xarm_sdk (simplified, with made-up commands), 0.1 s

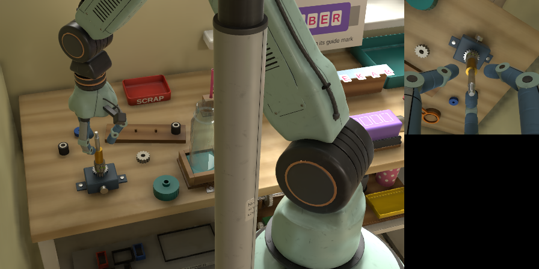R 415 187 133, 0 0 -100, 35 94 0, 39, tips 0 -28 146, 23 14 147, -24 13 146. Base. Camera -378 503 889, 60 -45 -66, -56 -83 5
arm.set_servo_cartesian([415.1, 187.4, 132.9, 179.8, 0.1, 159.4])
arm.set_gripper_position(233)
arm.move_thumb(0.0, -27.8, 146.2)
arm.move_index(23.5, 13.6, 146.5)
arm.move_middle(-24.0, 13.3, 146.1)
base.move(0.0, 0.0, 0.0)

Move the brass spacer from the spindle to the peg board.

arm.set_servo_cartesian([415.0, 187.6, 105.7, 179.7, 0.2, 159.4])
arm.set_gripper_position(234)
arm.move_thumb(0.0, -27.9, 146.2)
arm.move_index(23.6, 13.8, 146.4)
arm.move_middle(-24.0, 13.5, 146.0)
base.move(0.0, -0.1, 0.0)
